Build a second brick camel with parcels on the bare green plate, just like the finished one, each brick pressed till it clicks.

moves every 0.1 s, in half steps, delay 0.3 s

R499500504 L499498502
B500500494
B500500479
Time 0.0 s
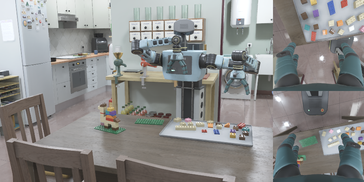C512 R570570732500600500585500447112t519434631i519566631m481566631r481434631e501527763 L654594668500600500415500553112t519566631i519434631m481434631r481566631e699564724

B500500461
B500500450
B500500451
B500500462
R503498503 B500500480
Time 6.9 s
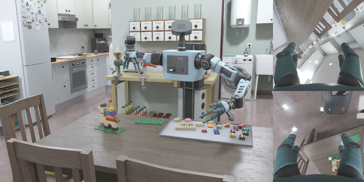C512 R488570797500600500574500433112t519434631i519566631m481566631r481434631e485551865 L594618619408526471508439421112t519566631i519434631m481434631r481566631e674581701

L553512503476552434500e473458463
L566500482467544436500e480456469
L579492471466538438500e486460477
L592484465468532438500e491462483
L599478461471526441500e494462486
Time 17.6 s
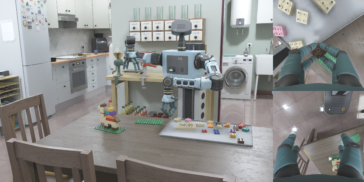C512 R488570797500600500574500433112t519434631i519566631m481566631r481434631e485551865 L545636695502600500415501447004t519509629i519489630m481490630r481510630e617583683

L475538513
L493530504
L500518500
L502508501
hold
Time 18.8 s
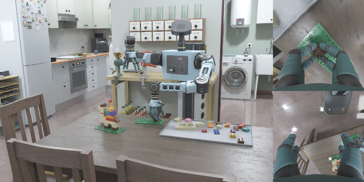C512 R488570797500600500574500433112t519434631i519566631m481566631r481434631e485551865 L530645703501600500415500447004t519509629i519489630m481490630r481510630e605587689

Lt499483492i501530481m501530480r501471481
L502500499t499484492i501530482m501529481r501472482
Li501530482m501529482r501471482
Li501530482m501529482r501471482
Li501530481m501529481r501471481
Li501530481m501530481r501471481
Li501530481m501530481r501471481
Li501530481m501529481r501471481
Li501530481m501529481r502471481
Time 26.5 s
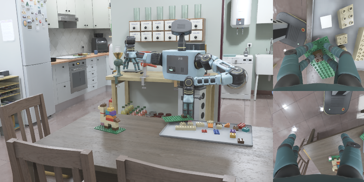C512 R488570797500600500574500433112t519434631i519566631m481566631r481434631e485551865 L585638700499600501473501404026t519521631i519479631m481481629r481521631e660573687

L502504499
L502496499m500494503
L498490499498508499500m500494503
L489484503498524499500m500494503
L477484508498538499500
L470488510498544499500m500501499
L471494508500542500500m500503498
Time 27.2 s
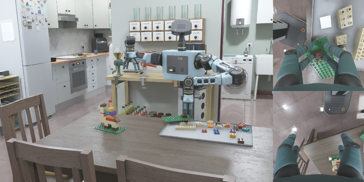C512 R488570797500600500574500433112t519434631i519566631m481566631r481434631e485551864 L585637699500600501473501404026t519521631i519479631m481479632r481521631e660573687

L477498506500536500500
L488500505500524500500m500502499
hold
hold
L502498501500502500500
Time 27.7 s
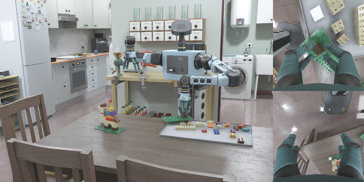C512 R488570797500600500574500433112t519434631i519566631m481566631r481434631e485551865 L579635701500600500445500417026t519521631i519479631m481478631r481521631e654577685

hold
hold
L502510501
L501520502499498502500
L501526502
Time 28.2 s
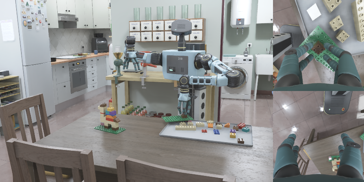C512 R488570797500600500574500433112t519434631i519566631m481566631r481434631e485551865 L579635701501600500442500419026t519521631i519479631m481479631r481521631e653577685

L501524502
L501518502
L502512501
hold
hold
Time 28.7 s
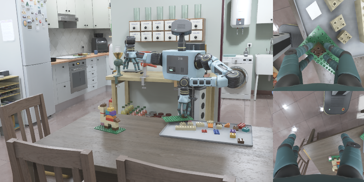C512 R488570797500600500574500433112t519434631i519566631m481566631r481434631e485551865 L579639701500600500442500418026t519521631i519479631m481479631r481521631e654578686

hold
Lt500495500i500505500m500506500r500495500
hold
Lt500495500i500505500r500495500
Lt500495500i500505500m500506500r500495500
Lt500495500i500505500m500506500r500495500
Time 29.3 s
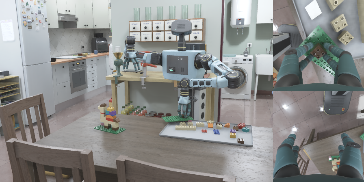C512 R488570797500600500574500433112t519434631i519566631m481566631r481434631e485551865 L579640701500600500442500418024t519520631i519479631m481479631r481520631e654578686

Lt500495500i500505500m500506500r500495500
Lt500495500i500505500m500501500r500500499
Lt500499499i500502499m500503498r500498499
Lt500489494i500518491m500521490r500481491
Lt500480489i500530482m500533481r500468482
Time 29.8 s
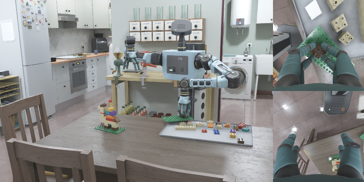C512 R488570797500600500574500433112t519434631i519566631m481566631r481434631e485551865 L579640701500600500442500418009t519512632i519487632m481486632r481514632e654578686

Lt500479489i500531481m500533480r500467481
Li500529482
hold
L500496500t499482490
L500492500
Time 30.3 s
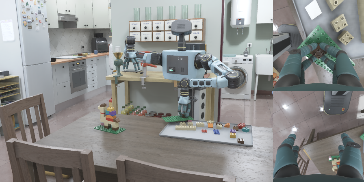C512 R488570797500600500574500433112t519434631i519566631m481566631r481434631e485551865 L579640701500600500442500418003t519509630i519490630m481489631r481512630e654578686

L502486501
L501482502
L501478502
L502478501
L500480500t499479488i500533478m500535476r500466477
L502486501t499477486i500536474m500538472r500462473
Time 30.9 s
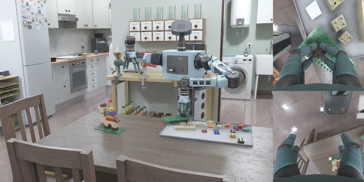C512 R488570797500600500574500433112t519434631i519566631m481566631r481434631e485551865 L579638701500600500442500418003t519509629i519490630m481489631r481512630e654578685

Lt499475484i500539470m500541468r500460469
L502496501
hold
hold
hold
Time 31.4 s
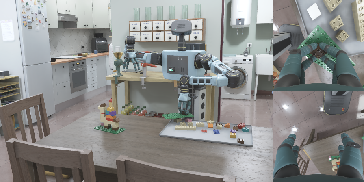C512 R488570797500600500574500433112t519434631i519566631m481566631r481434631e485551865 L579635701500600500442500418002t519509629i519490630m481490631r481511630e654577685

L493498502500502500500
L485498502500504500500
L468498503500508500500
L452500500500512500500
L429500502500520500500e427522487
L412500501501524502500
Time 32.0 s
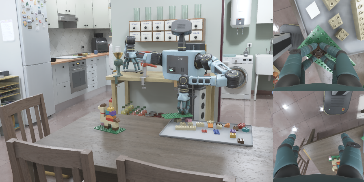C512 R488570797500600500574500433112t519434631i519566631m481566631r481434631e485551865 L576635701500600500441500420002t520509629i519490630m481490631r481511630e651578685

L399498501501526502500
L395498502501528502500
L395498502499528502500
L395500502499528502500
L397510503499528502500
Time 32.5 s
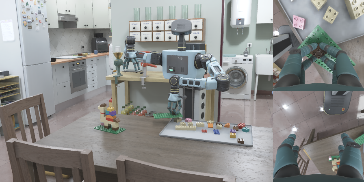C512 R488570797500600500574500433112t519434631i519566631m481566631r481434631e485551865 L560635701500600501429501429002t520509629i519490630m481490631r481511630e637582683

L403522503501526502500
L422534502501522504500
L444540500499516504500
L466542500499510504500
L484538499
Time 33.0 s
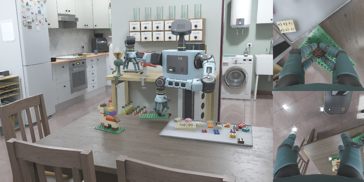C512 R488570797500600500574500433112t519434631i519566631m481566631r481434631e485551865 L536638702501600502416502446002t520509629i519490630m481490631r481511630e611585686

L494532498
L500524500
L502516501t498478487i501536473m501538472r501462472
L502510501t498483492i501529481m501531480r501468480
L502506501t498484492i501529482m501531481r501469481
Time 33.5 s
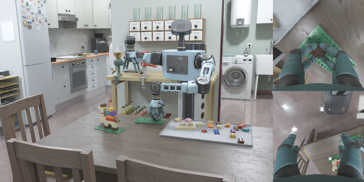C512 R488570797500600500574500433112t519434631i519566631m481566631r481434631e485551865 L531646702500600502413501450002t520509629i519490630m481490631r481511630e607587689

Li501529481m501531480r501469480
Lt499481490i501531479m501533478r501467478
Lt499479488i501534476m501536474r501464474
Lt499476486i501537472m501539470r501461470
Lt499475485i501538470m501540468r501459468
Lt499487493i501522487m501523487r501477487
Lt500501500i500499500m500499500r500501500
Lt500502500i500498500m500498500r500502500
Lt500504500i500496500m500496500r500504500
Lt499508500i500492500m500492500r500508500
Lt499510501i500490500m500490500r500509500
Lt499509501i500489501m500490500r500508500
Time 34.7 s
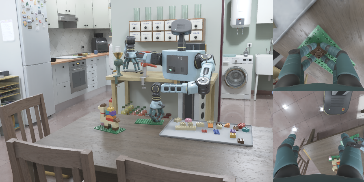C512 R488570797500600500574500433112t519434631i519566631m481566631r481434631e485551865 L531647702499600502413500450007t519511630i519488630m481487631r481514631e607588689

Lt500504501m500494500r500504500
Lt500502501i500497501m500496500
Li500501500m500501500r500499500
Lt500494498i500511497m500511497r500490497
Lt500488496i500519493m500521493r500481494
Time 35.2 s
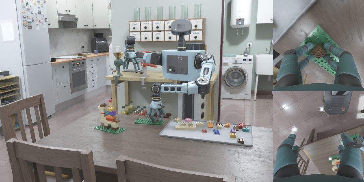C512 R488570797500600500574500433112t519434631i519566631m481566631r481434631e485551865 L531647702499600502413500450027t519521631i519478631m481477631r481522631e607588689

Lt500486495i500521492m500522492r500479492
Lt500505502i500493502m500494502r500506502
Lt500509503i500488504m500489503r500509503
Lt500511504i500486505m500487504r500511504
Lt500506501i500492502m500493502r500507502
Lt500504501m500499501r500502501
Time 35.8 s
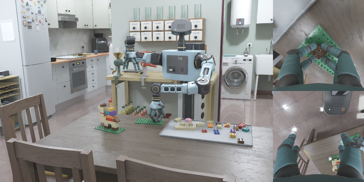C512 R488570797500600500574500433112t519434631i519566631m481566631r481434631e485551865 L531648702499600502413500450017t519517630i519484629m481484630r481517630e607588689

hold
Lt500503501i500501500
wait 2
L502490499r500499500
L504476499
L513454500500494500500t500501500
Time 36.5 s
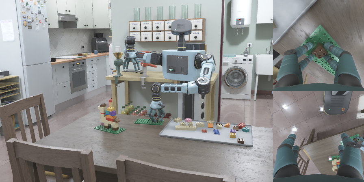C512 R488570797500600500574500433112t519434631i519566631m481566631r481434631e485551865 L531647702499600502413500450027t519521631i519478631m481479632r481522632e607588689

L531438501500484500500t500498500
L571434498500468500500
L612440496501452498500t500498500
L643456495501444498500
L658470495499442498500
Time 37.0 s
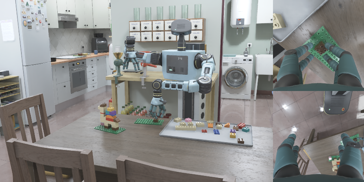C512 R488570797500600500574500433112t519434631i519566631m481566631r481434631e485551865 L536638702499600501418500443027t519522632i519479631m481479632r481522632e612585686

L664486494499442498500
L662496496499442496500
L645506497501444496500
L620516498501450496500
L582526497501462496500
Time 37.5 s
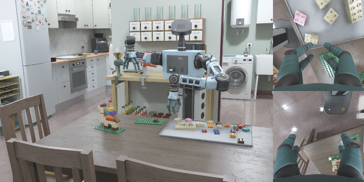C512 R488570797500600500574500433112t519434631i519566631m481566631r481434631e485551865 L568632700498600500449499414027t519521632i519479631m481479632r481522632e643581683

L551532498501476498500
L525528499501488498500
L510522501
hold
hold
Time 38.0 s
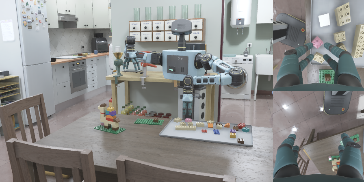C512 R488570797500600500574500433112t519434631i519566631m481566631r481434631e485551865 L584636699499600500472500404027t519521632i519479631m481479632r481522632e659574687

hold
hold
L502514499500498500500
L504526499
L504534499
L504534501
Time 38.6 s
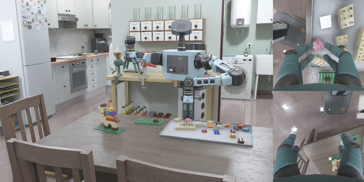C512 R488570797500600500574500433112t519434631i519566631m481566631r481434631e485551865 L585639699500600500473500404027t519521632i519479631m481479632r481522632e660575687

L502526501
L502520501
hold
hold
L500500494
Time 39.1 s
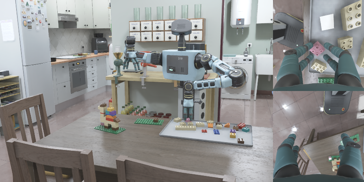C512 R488570797500600500574500433112t519434631i519566631m481566631r481434631e485551865 L585645699500600500474500404027t519521632i519479631m481479632r481522632e660576688

L498498487
L497498482
L495500482
L497504489
L499506496
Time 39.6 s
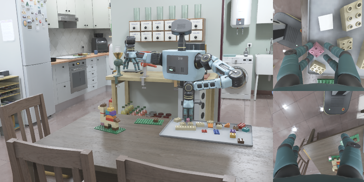C512 R488570797500600500574500433112t519434631i519566631m481566631r481434631e485551865 L585646697500600500474500403027t519521632i519479631m481479632r481522632e659577688

L502508501
L502506501
L502504501
hold
hold
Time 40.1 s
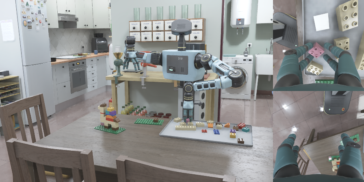C512 R488570797500600500574500433112t519434631i519566631m481566631r481434631e485551865 L584647696500600500474500404027t519521632i519479631m481479632r481522632e659577688

hold
Lt500493500i500505500m500506500r500494500
hold
Lt500493500i500505500m500506500r500494500
Lt500493500i500506500m500506500r500494500
Lt500493500i500505500m500506500r500494500
